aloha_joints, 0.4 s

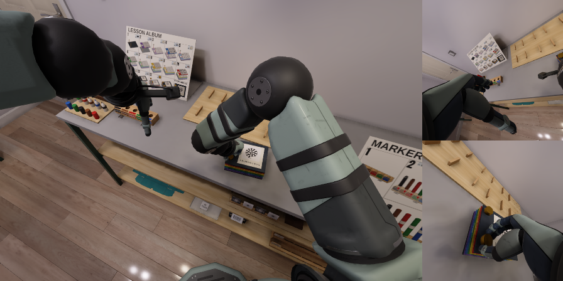R joints 122 -8 27 101 54 -6 62, 507 -172 874, -1 0 -100, 55 -83 -1, 23, tips 14 20 104, 20 56 105, 5 56 105, -9 36 47. L joints 158 13 53 110 53 -19 3, 475 62 1152, 0 0 -100, -100 0 0, 81, tips 13 10 103, 18 -89 104, 3 -89 105, -11 -90 102. Torso joints 729. Base. Camera 129 -15 1457, 62 -13 -77, -21 -98 0
[2.755, 0.226, 0.928, 1.916, 0.928, -0.333, 0.056, 1.00, 0.013, 0.010, 0.103, 0.018, -0.089, 0.104, 0.003, -0.089, 0.105, -0.011, -0.090, 0.102, 2.123, -0.137, 0.463, 1.764, 0.950, -0.104, 1.074, 0.29, 0.014, 0.020, 0.104, 0.020, 0.056, 0.105, 0.005, 0.056, 0.105, -0.009, 0.036, 0.047, 0.729, 0.000, 0.000, 0.000]

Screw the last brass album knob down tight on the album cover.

[2.754, 0.225, 0.928, 1.914, 0.928, -0.333, 0.055, 1.00, 0.013, 0.010, 0.103, 0.018, -0.089, 0.104, 0.003, -0.089, 0.105, -0.011, -0.090, 0.102, 2.234, 0.064, 0.303, 2.015, 0.453, 0.374, 0.274, 0.34, 0.013, 0.018, 0.104, 0.020, 0.059, 0.105, 0.005, 0.059, 0.105, -0.009, 0.035, 0.048, 0.729, 0.000, 0.000, 0.000]
